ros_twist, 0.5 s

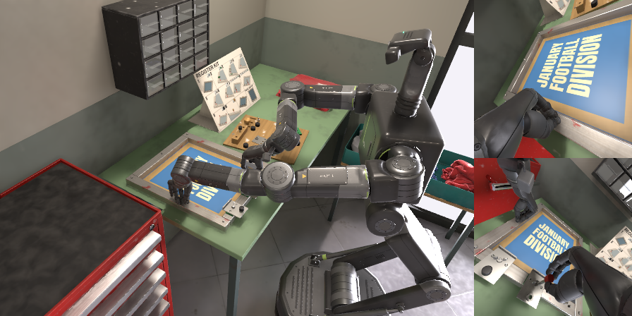R 447 12 120, 1 -1 -100, 95 -32 1, 9, tips 15 33 124, 24 58 126, 7 57 125, -10 43 56, -22 42 51. L 663 131 40, -7 15 -99, -50 85 16, 0, tips 13 -47 122, 21 -44 123, 5 -49 123, -12 -51 122, -28 -88 110. Base. Camera 343 1019 975, 12 -78 -61, -98 -19 5

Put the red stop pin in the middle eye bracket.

right_twist: {linear: {x: -0.043, y: 0.015, z: -0.003}, angular: {x: 0.00, y: -0.01, z: 0.00}}
right_gripper: {position: 0.000}
right_thumb: {thumb_x: 0.000, thumb_y: 0.000, thumb_z: 0.000}
right_index: {index_x: 0.000, index_y: 0.000, index_z: 0.000}
right_middle: {middle_x: 0.000, middle_y: 0.000, middle_z: 0.000}
right_ring: {ring_x: 0.000, ring_y: 0.000, ring_z: 0.000}
right_little: {little_x: 0.000, little_y: 0.000, little_z: 0.000}
left_twist: {linear: {x: 0.000, y: 0.000, z: 0.000}, angular: {x: 0.00, y: 0.00, z: 0.00}}
left_gripper: {position: 0.001}
left_thumb: {thumb_x: 0.000, thumb_y: 0.000, thumb_z: 0.000}
left_index: {index_x: 0.000, index_y: 0.000, index_z: 0.000}
left_middle: {middle_x: 0.000, middle_y: 0.000, middle_z: 0.000}
left_ring: {ring_x: 0.000, ring_y: 0.000, ring_z: 0.000}
left_little: {little_x: 0.000, little_y: 0.000, little_z: 0.000}
cmd_vel: {linear: {x: 0.000, y: 0.000}, angular: {z: 0.000}}
